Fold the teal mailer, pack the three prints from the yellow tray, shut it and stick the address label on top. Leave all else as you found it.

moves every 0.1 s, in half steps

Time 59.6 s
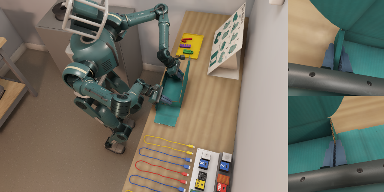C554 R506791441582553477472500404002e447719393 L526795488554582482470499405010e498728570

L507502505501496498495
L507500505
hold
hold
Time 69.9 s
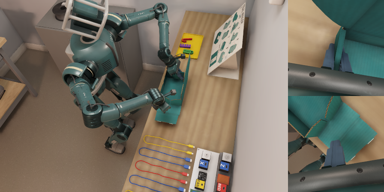C554 R495778427518593532560516421000e419709374 L526796489551583479472493404009e497729574

R512500426530576502500 L504504501488500496500
R508510425530574502500
R504520427530574502500e439540472 L504506501
R505536436528568502500
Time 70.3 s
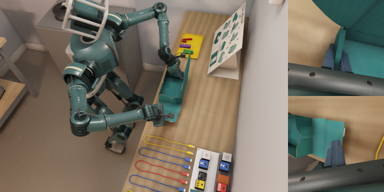C554 R497780408540584537501540409000e405715367 L526796489550582474471488405009e496730576

R509552448523554501500
R515570474513530502500e503536495
R520578502504510501500e532534503
R522554532e539518507
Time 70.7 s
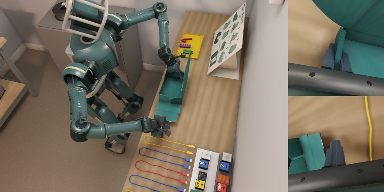C554 R500794402549580535477551417000e405722366 L526796489550583474471488405009e496730576

R519524550e536498511
R511506537
hold
hold
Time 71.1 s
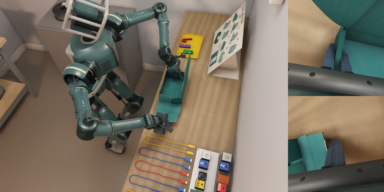C554 R503797409549580535477550417000e411722367 L526796489550583474472488405009e496730576

hold
R503488509497500501500e502494501 L504506501502498494500
R506474519493500500500e503488502 L504508498507498493500
R508456527490500500500e508476506 L504508498513500492500
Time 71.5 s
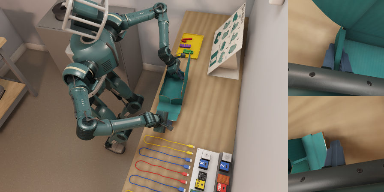C554 R503794410549581533477548416000e411721368 L526796489551583478472492404009e497729574

R508444530487502501514e510460510 L502508497514500490500
R508440530486502500500e517458514 L504506498508500491500
R508448530486502500527
R508456530486502500500
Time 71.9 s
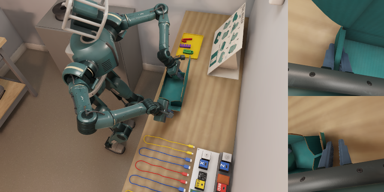C554 R505782417550583523476540412018e414712370 L526796489553583484471499404009e498728570

R511462534486502500522
R511470537487502498500
R514476536487502498517
R515482535489502498500 L504508501
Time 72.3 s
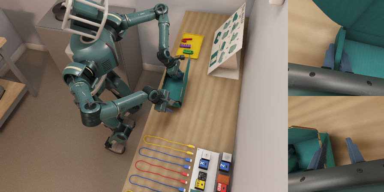C554 R507775424550585514475530408049e420705375 L526796489554583484471500404009e498728570

R515488535489502498513
R521494536488502496500e538474536
R526500540487502498505
R524506543488502496500
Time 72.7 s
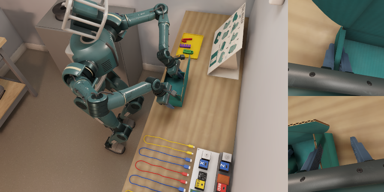C554 R510774432548588505474520405065e429700383 L527796489554583485472501404009e498728570

R517514539485502494500
R510524524481504496500
R510526528481502499500
R508534527486500500500
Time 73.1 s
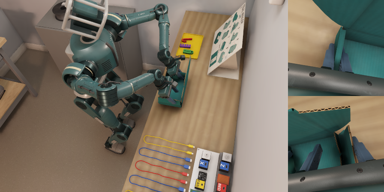C554 R512777440550586493474507404066e438698393 L527797489553583484471500404009e498728570

R507530517488500499500
R502534511491500499500
R501538506492500497500e521510519
R502540501496500495500e516512511
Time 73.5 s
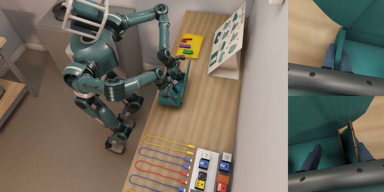C554 R514783442551585485474499404066e444699399 L527797489553583484471500404009e498728570

R499546502501500496492e515524503
R498558503502500497500e514544490
R499568512505500493483e516560484
R500572517508498491500e515560486
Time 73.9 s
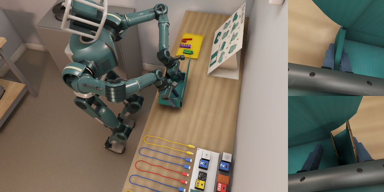C554 R513786438550584478471493405062e445702399 L526797490553584486473501404009e498728570

R506502502502500501500e498498499 L506504499500500500500
R508488510502498501500e498488503
R510500510506498492512
R503510502 L501504496500500500500
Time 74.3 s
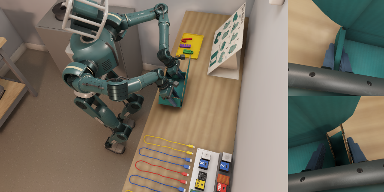C554 R514786438547584474470488405050e446702400 L526797490553584486473501404009e498728570

hold
hold
R500480500507496497493
R497456498511494498500
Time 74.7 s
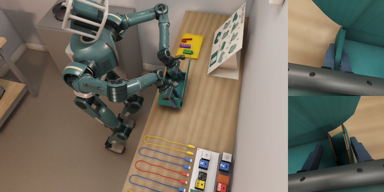C554 R514785438549584478471493405063e445701398 L526797490553584486473501404009e498728570

R493432495513494499500
R492422490517492500496
R488434465537492496500e417498423
R481458436557494491500
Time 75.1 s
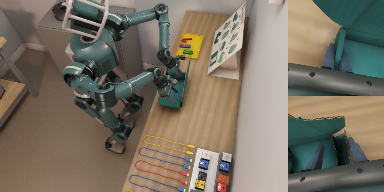C554 R512770434551586496476509403052e432698387 L526797490553584485473500404009e498728570

R477490421571496488500
R480514420575496486500
R486526429565498484500
R490526444549500485497
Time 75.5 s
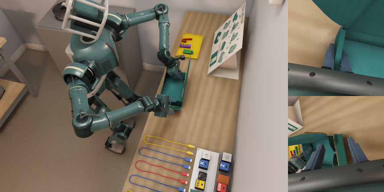C554 R507770418558571540482559422052e407718367 L526797490553584486473501404009e498728570

R494516469527502492497
R498506489
hold
hold
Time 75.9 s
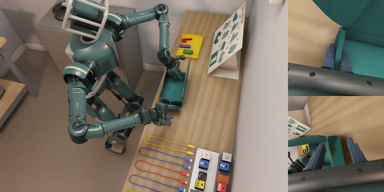C554 R506772414561563548483569430049e402724365 L526797490553584486473501404009e498728570

hold
hold
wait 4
R500522500504500498497
R502546501509500497500
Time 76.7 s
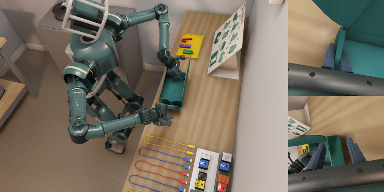C554 R506774414561563548484570430046e402725365 L526797490553584485473501404009e498728570

R503564502517500497500
R505570503518500495500
R503548502511500498500
Re494530501
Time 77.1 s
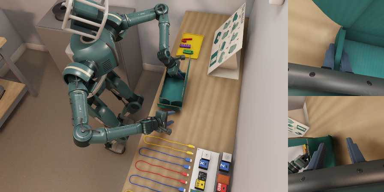C554 R507787415562555555485577438046e403735365 L526797490553584486473501404009e498728570

Re492534502
Re492530502
Re492526502
Re493526503
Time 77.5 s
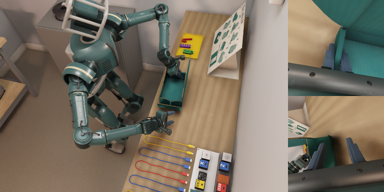C554 R507787415562555555485577439046e401741365 L526797490553584486473501404009e498728570

Re491528503
R504496512500500500503e497528505
R512480540e515514506
R516470562
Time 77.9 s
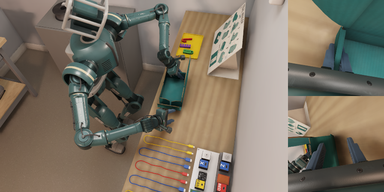C554 R508785419562555555485578439049e402746366 L526797490553584486473501404009e498728570

R518474566
R517486563
R517496560498500499500
R515504556493500500500
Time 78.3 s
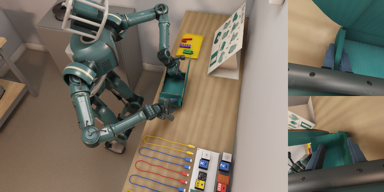C554 R512781433563556554485577438049e410745368 L526797490553584486473501404009e498728570

R512510550483502503500
R509514540469504506500
R507518529450504509500
R504520515437506510500
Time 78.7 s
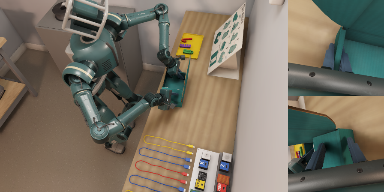C554 R514784442561569538481559422049e422742373 L526797490553584486472501404009e498728570

R504520505430506510500e581464544
R503516502440504510500e575464547
R503506499467502506500
hold
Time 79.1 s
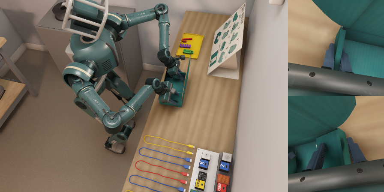C554 R514786443558581505477523405049e435736381 L526797490553584486473501404009e498728570

hold
R501504498500500500500
hold
L502504501
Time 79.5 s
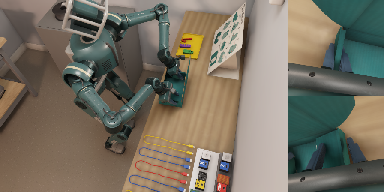C554 R514786443558581505477522405049e435736381 L526797490553584486473501404009e498728570

R502506501493500500497
R504514505474500502500
R505524506466500503494
R504536498475502505500
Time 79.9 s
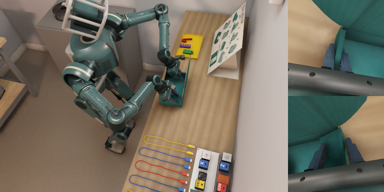C554 R515789444558581493477508403043e441736385 L526797490552584486473500404009e498728570

R500540490486502503495
R498532489
R497520491499500502490
R497510491
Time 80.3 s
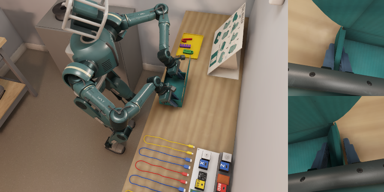C554 R514795442557581488476502403030e441738387 L526797490552584486473501404009e498728570

R500506490499500502488
R500506490
R500504486497502501490
R500504486497502501490
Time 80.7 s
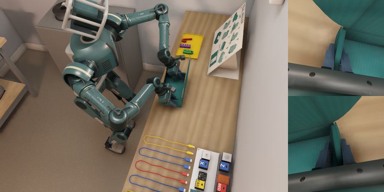C554 R514795442557581489476503403022e441738386 L526797489552584485472500404009e498728570

R499504487496502502490
R500504490496500502490
R501506491496500502492
R502506494496500502493
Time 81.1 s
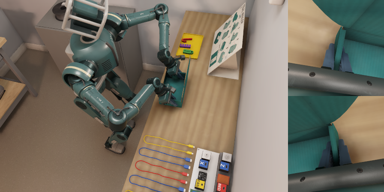C554 R514795441557581489476503403013e440738385 L526797489552584485473500404009e498728570

R502506494497500501493
R501506496497500501495
R502506497497500501495
R502506497500500500495
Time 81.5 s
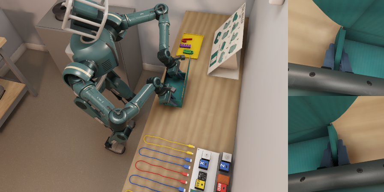C554 R514795440556581487475501403010e441738386 L526797489552584485473500404009e498728570

R502510497500498500507
R501518498
R501530498
R501544498502500501507e501514503
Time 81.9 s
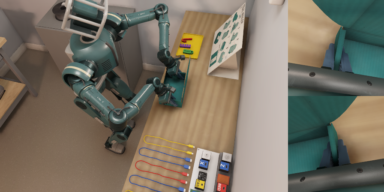C554 R514795440558581487476501403011e441739386 L526797489552584485473500404009e498728570

R501550498501500503507
R501548498
R502544497
hold
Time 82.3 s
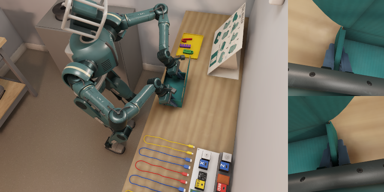C554 R514797441555583488476502403011e441738386 L526797489552584485473500404009e498728570

hold
R505544496497500493508
R505548496
hold
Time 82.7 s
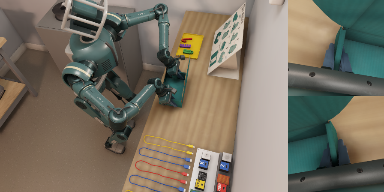C554 R513797441554584488476502403011e441738386 L526797490552584486473500404009e498728570

R505546496
hold
hold
R506514495497500491510
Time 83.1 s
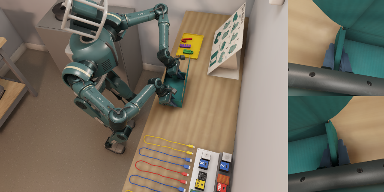C554 R513797441553584489476502403012e441738386 L526797490552584486473500404009e498728570

R506490495497500491495
R506484495495500487484
hold
hold
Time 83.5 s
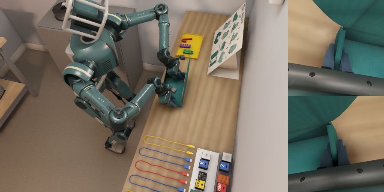C554 R514796440555582487475501403009e441738386 L526796489553584485473500404009e498728570

hold
hold
hold
hold
R503508499503498495507
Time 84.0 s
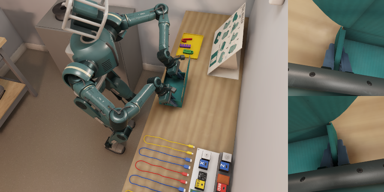C554 R514796440555582486475500403009e441738386 L526796489553583485473500404009e498728570

R503518499
R503532499501498496507
R501544498501498498507
R501544498
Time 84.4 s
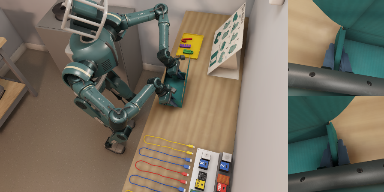C554 R514797440555582487475501403010e441739386 L526797489552584486473500404009e499728570

hold
hold
R504538498500498493500
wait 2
R504536498500498493510
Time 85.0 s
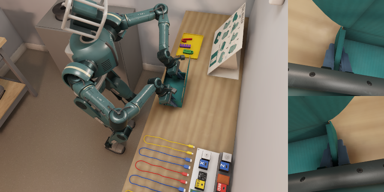C554 R514797440554583487475501403010e441739387 L526797490552584486473500404009e498728570

R504532498 L506504502501502498511
R503516495 L506502502
R502498494e493498493 L505498503
R498476496e495486494 L501480503
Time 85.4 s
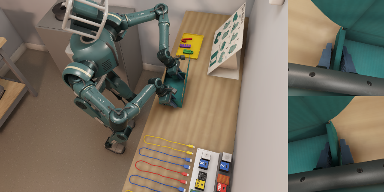C554 R513797441553584488476502403020e441738386 L526797490552584486473501404020e498728570

R490454500e492474490 L492456504
R482430505 L483430503
R477424501499500497506 L482422512502504501540e490456522
R464440478505500503500 L500440542510528507540e473452559
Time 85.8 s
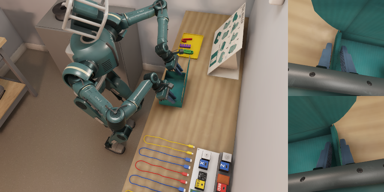C554 R510784440556582487476502403024e439731384 L523783491552584485471501404024e497721573

R453462453512498508500 L519466574519554511540e457468590
R448472442513498509500 L528478590523566513540
R449472443513498509500 L530478591524568514540
R449474443513498509500 L529478588525568513540
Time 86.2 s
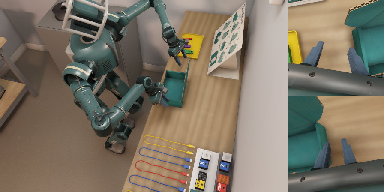C554 R499776429551586496477509403026e423728372 L528777509536591480432510427060e487717592

R456478448513498509500 L531478589525568513540
R462482457510498510500 L528478593525570513540
R471486468507498507500 L531476596527574514532
R485492483 L533474603530580513500e495490504
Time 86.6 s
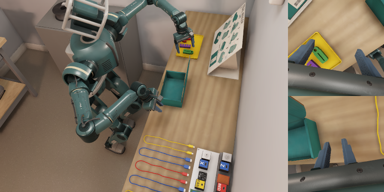C554 R490771419546589504478515404026e409727367 L535771530516597484404512475096e481718599

L534474606530582513500e501486496
L530478594527570514500
R500502500 L523484572522554510500
L513490538512530504500
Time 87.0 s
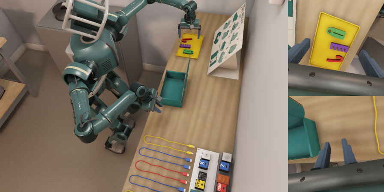C554 R490771418545589504478515404026e408727366 L542766550501600498404502527110e482715598

L504498512504510501500
hold
hold
hold
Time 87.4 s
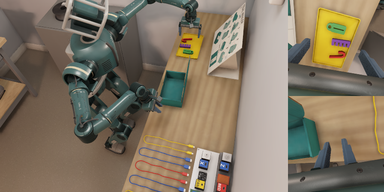C554 R490771418545589504477515404026e408727366 L542766552501600500405501531110e482715598

hold
L499500497
L501500496
hold
hold
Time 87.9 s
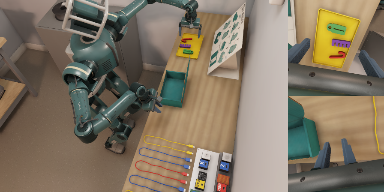C554 R490771418545589504477515404026e408727366 L542766551501600500405501531110e482715598

L501502503500504500460
L499508516500522500500
L498516530500544500500
L498522545500566500500
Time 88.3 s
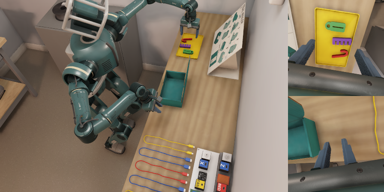C554 R490771418545589504477515404026e408727366 L542767554501600500412501547086e481717600

L499526555500582500500
L499526558501586498500
L499528558503588499500e480510522
L497528557502588501500e478506521
